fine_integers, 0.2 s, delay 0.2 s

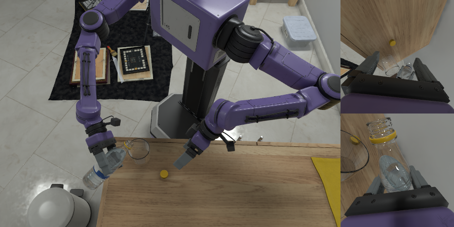R 626 207 110, 26 89 -38, 55 19 82, 65. L 431 343 139, 59 -13 -80, 79 31 53, 94. Camera 640 480 860, -35 -34 -87, -73 69 2
62592,20687,10977,-9491,-23264,-16808,6455,43085,34332,13907,15294,20123,3526,9400

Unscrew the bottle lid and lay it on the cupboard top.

63075,20634,10330,-8839,-23992,-17625,5895,43038,34263,13955,15306,20126,3523,9400
